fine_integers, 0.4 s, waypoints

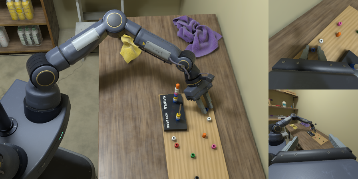R 359 -314 394, 34 93 -14, 92 -29 27, 110. L 703 355 28, 58 -28 -77, -44 -90 0, 29. Base. Camera 691 -465 1176, -21 56 -80, 94 35 0
35864,-31382,39404,-14683,-13660,-15457,11000,70294,35513,2836,27426,-6433,9963,2872,0,0,0

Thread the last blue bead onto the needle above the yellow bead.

35873,-31372,39402,-14677,-13666,-15466,11000,70303,35492,2828,27430,-6434,9970,872,-13,-10,-4
